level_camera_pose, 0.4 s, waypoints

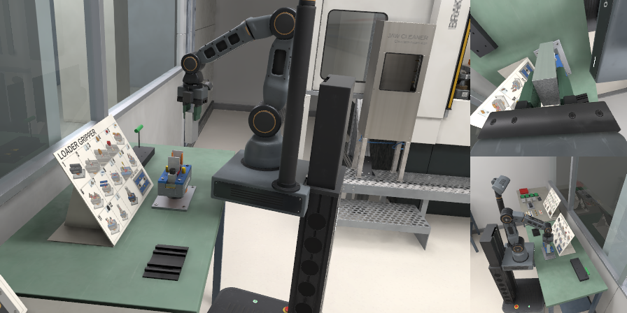R -131 385 1445, 0 100 1, 94 1 -33, 28. Base. Camera 1516, 2 34 94, 100 -6 0
R467596611500600501594501467028 B500500500

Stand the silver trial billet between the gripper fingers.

R457597581500600501600500492015
